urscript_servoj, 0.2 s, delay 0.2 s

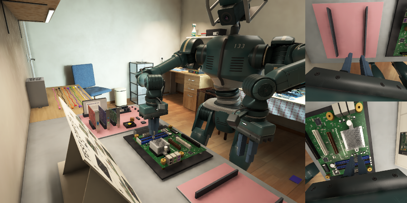R joints 63 26 -67 87 -114 98 -19, 498 -116 98, -1 0 -100, 96 -29 -1, 11. L joints 107 43 -123 98 -80 68 18, 476 229 131, -1 1 -100, -52 -85 0, 24. Torso joints 418. Base. Camera 1000 319 443, -71 -63 -31, -66 75 1
servoj([1.1043, 0.4498, -1.1693, 1.5122, -1.9967, 1.7189, -0.3278]) # right
rq_move(229) # right
servoj([1.8628, 0.7443, -2.1459, 1.7089, -1.3954, 1.1866, 0.3174]) # left
rq_move(200) # left
set_torso([0.418])
set_base([0.000, 0.000, 0.0000])

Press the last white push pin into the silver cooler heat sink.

servoj([1.1144, 0.4120, -1.1772, 1.4689, -2.0094, 1.7054, -0.3311]) # right
rq_move(255) # right
servoj([1.8622, 0.7449, -2.1456, 1.7084, -1.3949, 1.1862, 0.3163]) # left
